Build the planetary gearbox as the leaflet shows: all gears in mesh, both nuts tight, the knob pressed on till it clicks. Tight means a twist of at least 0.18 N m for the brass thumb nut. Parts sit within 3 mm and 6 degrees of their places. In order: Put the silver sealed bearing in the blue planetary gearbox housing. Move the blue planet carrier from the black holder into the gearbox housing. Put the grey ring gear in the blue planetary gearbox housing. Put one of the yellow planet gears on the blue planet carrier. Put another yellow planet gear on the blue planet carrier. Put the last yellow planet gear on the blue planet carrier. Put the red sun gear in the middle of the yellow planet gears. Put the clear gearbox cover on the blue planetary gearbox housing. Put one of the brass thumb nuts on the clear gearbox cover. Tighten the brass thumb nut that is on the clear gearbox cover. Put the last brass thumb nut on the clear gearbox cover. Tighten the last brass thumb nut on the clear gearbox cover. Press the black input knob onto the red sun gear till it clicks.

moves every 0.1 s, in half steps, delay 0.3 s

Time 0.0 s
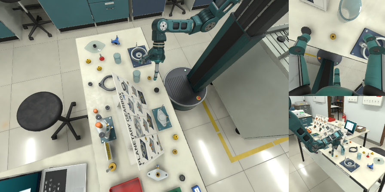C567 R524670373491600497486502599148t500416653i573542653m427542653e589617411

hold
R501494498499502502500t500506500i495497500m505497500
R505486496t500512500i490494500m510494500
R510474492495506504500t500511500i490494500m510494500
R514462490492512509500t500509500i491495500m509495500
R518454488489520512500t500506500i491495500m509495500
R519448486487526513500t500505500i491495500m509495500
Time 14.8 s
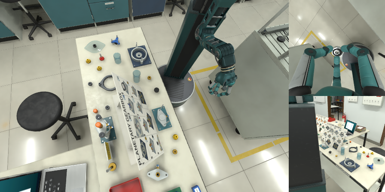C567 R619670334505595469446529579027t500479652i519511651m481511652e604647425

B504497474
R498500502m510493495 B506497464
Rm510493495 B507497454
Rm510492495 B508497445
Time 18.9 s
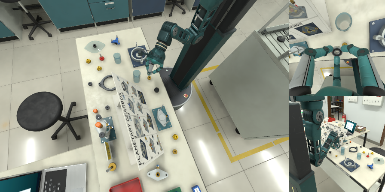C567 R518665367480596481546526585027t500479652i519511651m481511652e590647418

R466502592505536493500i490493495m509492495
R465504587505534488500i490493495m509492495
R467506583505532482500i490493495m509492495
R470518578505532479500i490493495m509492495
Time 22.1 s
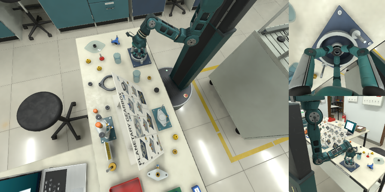C567 R502687412500600499589501545026t500479652i519511651m481511652e582648414

R500500500t500500499i500500501m500500501
R500498500t500499499i501500500m499501500
R500498500t500499500i501501500m499501500
Rt500498500i502501499m498501499
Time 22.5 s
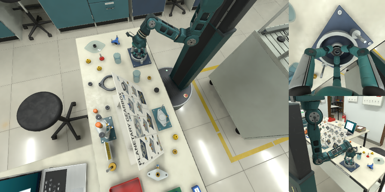C567 R502687412500600499589501545027t500478652i519511651m481511652e582648414

R500496500
R500492500t500497500i502501500m498501500
R500486500i502501501m498501501
R499474501501496501500t500498500
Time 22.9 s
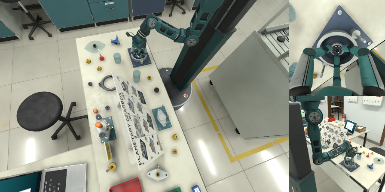C567 R502687412500600499589501545031t500476652i521512651m479512652e582648414

R497460503501492504500
R491452508501486510500
R479450516503478516500
R469454525506472519500
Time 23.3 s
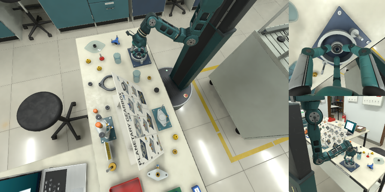C567 R502683412499600499589501546036t500474652i523513652m477513652e580648414

R461464532507470520500
R457478536507468517500
R455486537509468516500
R454492536509466513500
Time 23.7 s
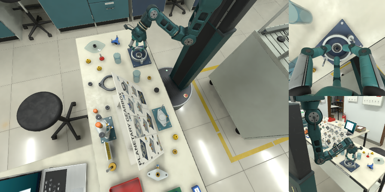C567 R497673416487599501579510560036t500473652i523513652m477513652e576647415

R456496534511466509500
R454496536514464506500
R454498536514464506500
R453498537512466505500
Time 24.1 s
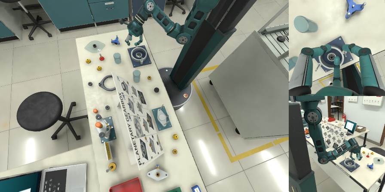C567 R487670423476597503561513578036t500473652i523513652m477513652e567646418

R451498541512468505500
R450498540514470506500
R451498538514474506500
R459498532510480505500
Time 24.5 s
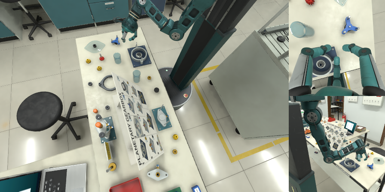C567 R478670431471596505539507592036t500473652i523513652m477513652e556643424

R472498522505488503500
R485500513503494503500
hold
R499498501
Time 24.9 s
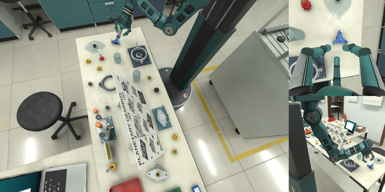C567 R468670438466594507523501597036t500473652i523513652m477513652e548640428

hold
hold
hold
R496506501500502497500t500498500i503501500m498501500
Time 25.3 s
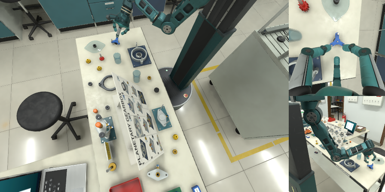C567 R467669439465593507521500598036t500473652i523513652m477513652e547640428

R491512502499502493500
R487520504498500489500m498501500
R483526505495500483500
R477530507494500478500
R475534508494500473500
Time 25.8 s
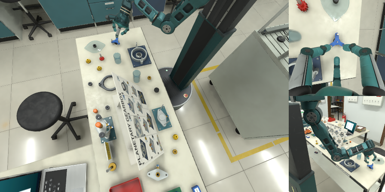C567 R466671440468595507522500598040t500471652i525514652m476514652e544638429

R475538508493500468500
R478540506492502470500
R484544503494502478500
R490546501496500487500
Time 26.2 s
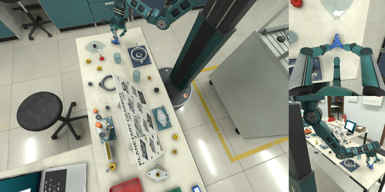C567 R461678441485599503522500598041t500471652i525515652m475515652e533630433

R497536500
R500524500501500499500
hold
R500504500500500500500
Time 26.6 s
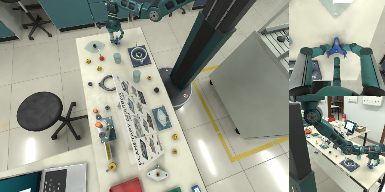C567 R459687442500600500522501597041t500471652i525515652m475515652e524623436

hold
hold
Rt500502500i498499500m502499500
Rt500507500i494496500m507496500
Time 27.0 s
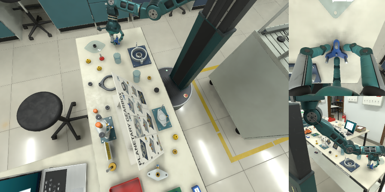C567 R459690442500600500522500597041t500471652i525515652m475515652e524622436

Rt500511500i491495500m510494500
Rt500505500i496497500m504498500
Rt500503499i495497498m506497497
Rt500503498i496497497m507496496
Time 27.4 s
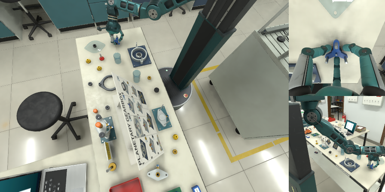C567 R459690442500600500522500597029t500478652i521512652m480512653e524622436

R500498500t500505498i494497498m508495497
R500490500
R499478499t500505498i495497498
R502456493501500504500t500506498i494496497m508495496
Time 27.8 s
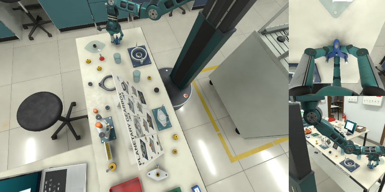C567 R459689442500600500522500597023t500480652i517510651m482510652e524623436

R510440481501500510500t500507498i493495497m509495496
R525444453502498517500t500508497i492495496m510494495
R541456426503494521500i491494495m511493494
R555476408502492523500t500509496i490494495m512493494
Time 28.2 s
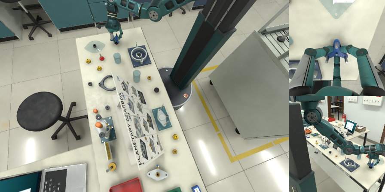C567 R459681440496600500522500597022t500480652i516509651m483510652e527626434

R562490404500494521500t500510495i489493494m513492493
R577500415500496508500t500511495i488493494m514492493
R590500433496498493500t500511495i487492493m515491492
R599502458495502480500t500512494i486491492m516490491
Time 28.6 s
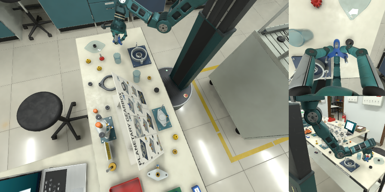C567 R469675423480598501518502598022t500481652i516509651m483510652e544639424

R603504475496506474500t500513494i485491492m517490491
R596508487500506476500
R581512492500506482500
R555516496499504487500
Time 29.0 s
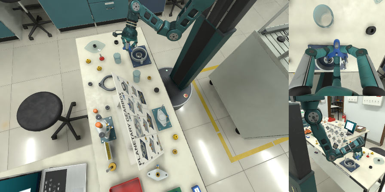C567 R489675413490599500519502598021t500481651i516509651m483510652e558644419

R530518497
R510512499
R501504501500500497500
hold
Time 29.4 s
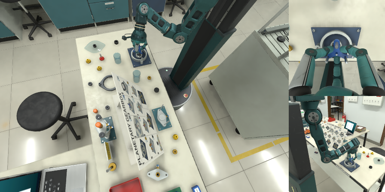C567 R502678412499600500522501598021t500481651i516509651m483510652e566646417

R500500500
hold
hold
hold
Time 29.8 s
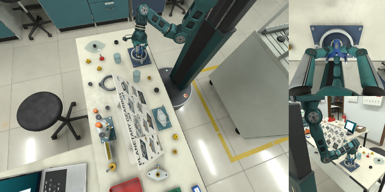C567 R502679412500600500522500598021t500481651i516509651m483510652e566646417

R500504500i485490492m517489491
R500510500
R500518500500500497500
R501522499499498496500i485490491m517489490
R500520500499498499500
R500516500t500509496i491493495m511492494
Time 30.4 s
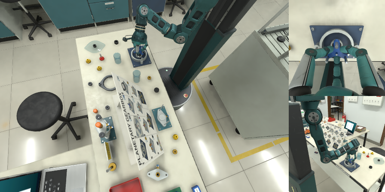C567 R502680412500600500522500598021t500481652i516509651m483510652e566646417

R500516500i491493495m511492494
R500516500i491493495m511492494
R500516500i490493495m511492494
R500514500i490493495m511492494
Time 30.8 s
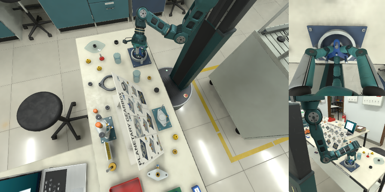C567 R502684412502600499521500598021t500481652i516509651m483510652e567646417

R500508500i490493494m511492494
Ri490492494m512491493
Rt500511495i488491493m514490492
Rt500513494i486490492m515489491
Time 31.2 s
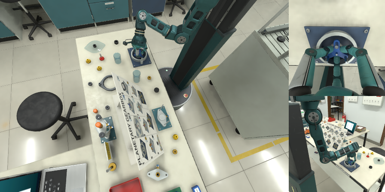C567 R502687412501600499521500598021t500481652i516509651m483510652e568647417

Rt500510495i489492494m512492493
Rt500503498i496497498m504497498
R501502499t500499500i501500500m499500500
Rt500499500i501501500m499501500
R500500500t500498500i502501500m499501500
R500500500500504500500t500498500i502501500m498501500
R500496500500510500500t500496500i503502500m496502500
R500490500500512500500i502501500
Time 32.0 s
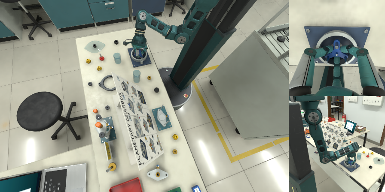C567 R502687412501600499521500598025t500479652i518510651m481511652e568647417

R500480500500512500500t500497500i503502500m497502500
R500468500i503502501
R500454500t500498501
R500446500
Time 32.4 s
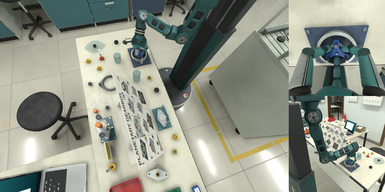C567 R502685412501600499529500596033t500475652i520512651m478513652e568647417

R500446500i501501501
R500460500
R500474500
R500488500
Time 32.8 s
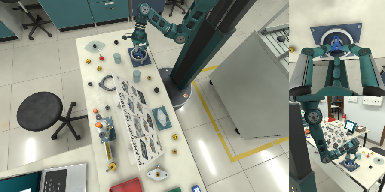C567 R502675412501600499529500596037t500473652i523513652m477513652e565646417

hold
hold
hold
R496498493499498501500t500494500i505503500m495503500
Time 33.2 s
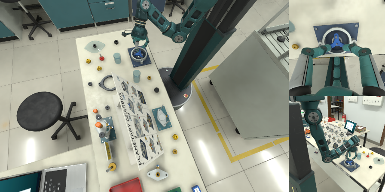C567 R502671412501600499529500596037t500473653i523514652m477513652e563646418

R490494485500496503500t500489500i510506500m490506500
R482488473500490508500t500484500i514508500m486508500
R474484462498484513500t500483500i515509500m484509500
R466478450496480520500t500483500i516509500m484509500
R459476442497478524500t500483500i516509500m484509500
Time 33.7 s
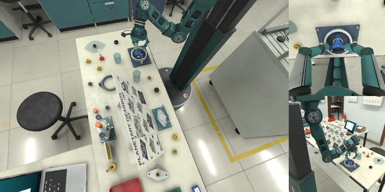C567 R500670409499600499526501597058t500462653i532518653m468518652e562646417

R456472435496476525500t500482500i516509500m484509500
R452470431496476525500t500482500i516509500m484509500
R446468425496476522500t500484500i515508500m485508500
R442468420498474518500
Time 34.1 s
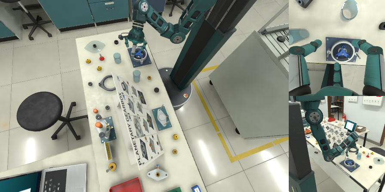C567 R492665397484599495510506599102t500440653i551530653m449529653e559645415

R441466419498474513500
R441466419498476507500
R442466420498478507500
R445466423498480510500
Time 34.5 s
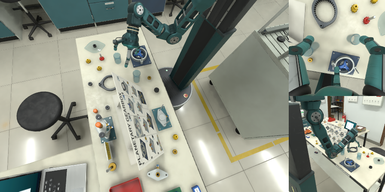C567 R480658381472596490491508599134t500424653i565538653m435538653e549641410

R453470435499484511500
R462476448498490510500
R474484464498494507500
R484490476498496504500
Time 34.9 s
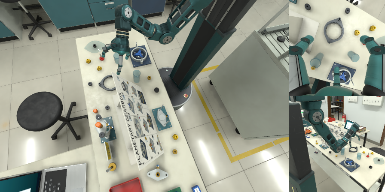C567 R468652365469594485476507597135t500424653i565538653m435538653e536634403

R494496490500498503500
hold
hold
hold
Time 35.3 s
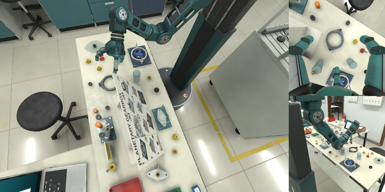C567 R464649359466593484473507596135t500424653i565538653m435538653e533632401

R500508500e500508500
R500524500e500524500
R500542500e500538500
R500554500e504546502
R500550500e503544500
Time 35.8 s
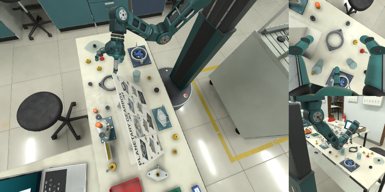C567 R464650359466593484473507596135t500424653i565538653m435538653e533634401

R500544500e500542500
R500540500e500542500
R500542500e500542500
R500536500e497540500
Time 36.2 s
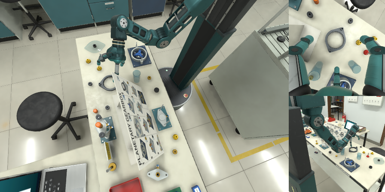C567 R464661359466593484473507596135t500424653i565538653m435538653e534643401

R500524500e493534498
hold
hold
hold
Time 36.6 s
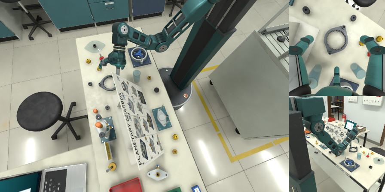C567 R464669359466593484473507596135t500424653i565538653m435538653e533652401

hold
hold
hold
hold
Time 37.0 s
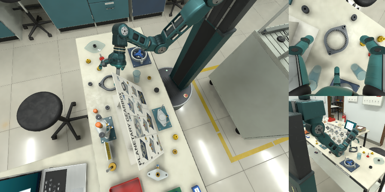C567 R464669359466593484473507596135t500424653i565538653m435538653e533652401

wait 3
R496506498500500497500
R490514495503500495500
R485524492506500489500
R481530490508500482500
R475536490511500477500
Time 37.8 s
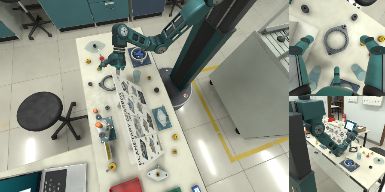C567 R464671359468593485473507596135t500424653i565538653m435538653e532651400

R472540487513500472500
R472546487513500470500
R475548490513500472500
R483552493511500479500
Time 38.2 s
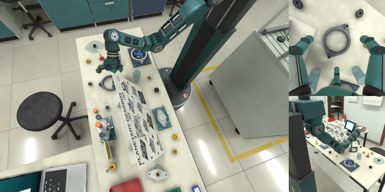C567 R459678357483598492474503596135t500424653i566538653m435538653e524644397

R492552494506500486500
R497544497
R500528500
R501514501
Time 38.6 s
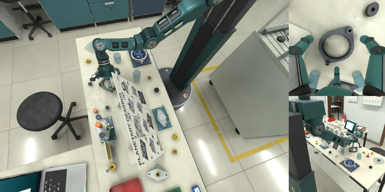C567 R456689355500600500474500597135t500424653i566538653m435538653e514632393

hold
hold
Rt500507500i496498500m505497500
Rt500512500i491495500m509495500
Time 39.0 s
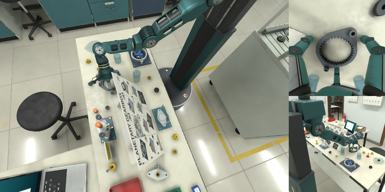C567 R456692355500600500474500597135t500424653i566538653m435538653e514631393

Rt500512500i490494500m510494500
Ri490494500m511494500
Rt500505500i491495500m505497500
Rt500493500i496498500m500500501
Rt500498501i494497501m508496501
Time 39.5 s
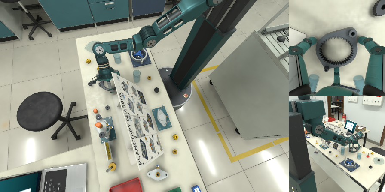C567 R456692355500600500474500597116t500435653i558534653m442534652e514631393

Rt500509501i484491500m519489500
R500498500t500521501i473484498m530483498
R501490499t500522500i472484497m530483497
R505478506498504504500
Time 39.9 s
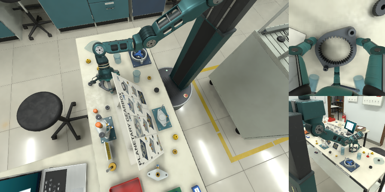C567 R456692355500600500474500597114t500432653i554531653m444532652e514631393

R517468519495510510500
R531464534492514515500
R540464545489520521500
R542468551490526522500
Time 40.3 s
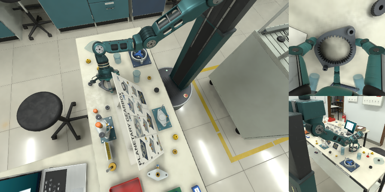C567 R456689356498600499476500597109t500433653i552530653m447531652e518637394

R545470551489530521500
R547468552488532516500
R551466557489534512500
R548466557490532509500
